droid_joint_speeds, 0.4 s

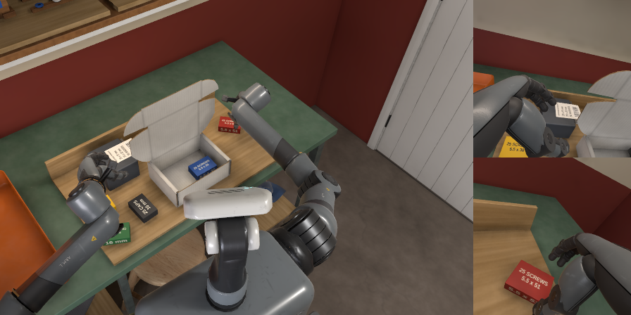R joints 28 50 -14 75 31 -64 55, 680 -504 74, 14 15 -98, 74 -67 0, 72, tips 17 2 124, 28 91 125, 6 91 124, -13 40 67. L joints 43 49 -53 124 19 -61 119, 585 -14 214, 25 -72 -65, -94 -33 0, 59, tips 16 -9 123, 27 -84 125, 6 -85 125, -13 -40 67. Torso joints 673. Base. Camera -198 208 1167, 50 -41 -76, -58 -81 6

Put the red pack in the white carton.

[0.01, -0.11, -0.07, -0.19, -0.06, 0.19, -0.02, 0.24, 0.000, 0.000, 0.000, 0.000, 0.000, 0.000, 0.000, 0.000, 0.000, 0.000, 0.000, 0.000, 0.00, 0.00, 0.00, 0.00, 0.00, 0.00, 0.00, 0.38, 0.000, 0.000, 0.000, 0.000, 0.000, 0.000, 0.000, 0.000, 0.000, 0.000, 0.000, 0.000, 0.000, 0.000, 0.000, 0.000]
